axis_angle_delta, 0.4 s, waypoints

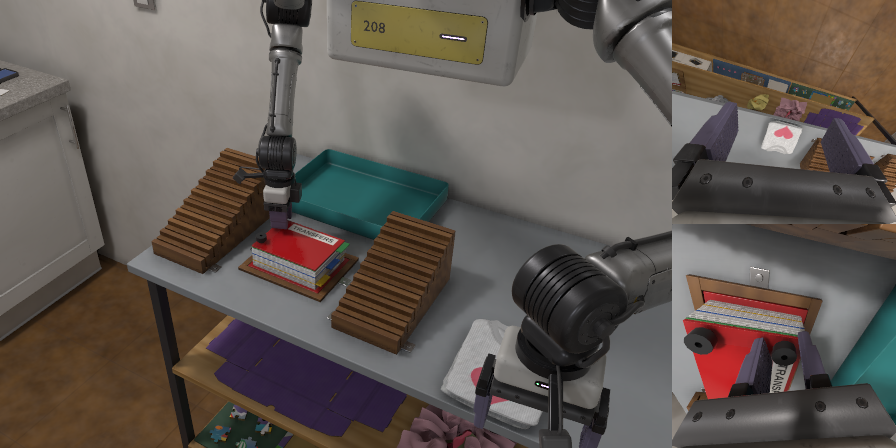R -82 -344 82, 0 -1 -100, -97 -24 0, 32. L 536 289 387, 0 0 -100, 0 -100 0, 94. Base. Camera 1016 275 943, -75 -33 -57, -40 92 0

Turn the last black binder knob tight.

right position: 0.1 0.0 0.0; rotation: 0.00 0.00 1.00 50.7
left position: 0.0 0.0 0.0
base: 0.0 0.0 0.0
